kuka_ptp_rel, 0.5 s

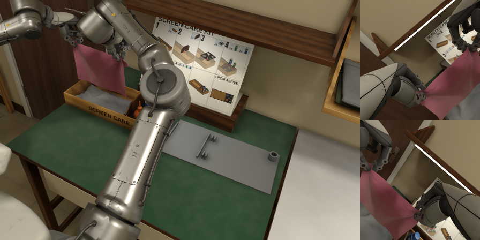R joints 116 29 -80 62 -106 71 -125, 736 101 269, 24 -1 -97, 96 12 24, 0, tips 18 45 133, 25 59 135, 7 58 135, -11 46 60. L joints 82 70 -52 101 70 -71 41, 743 293 269, 24 -1 -97, -95 19 -23, 0, tips 18 -44 133, 26 -59 135, 7 -58 134, -11 -47 60. Torso joints 497. Base. Camera -63 -428 800, 72 24 -65, 39 -92 9

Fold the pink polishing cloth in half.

R: PTP_REL {A1 -2.50, A2 -3.52, A3 -0.03, A4 -9.59, A5 -0.09, A6 -3.80, A7 -6.15}
L: PTP_REL {A1 0.28, A2 -5.29, A3 -1.41, A4 -8.61, A5 -1.81, A6 2.37, A7 -3.93}
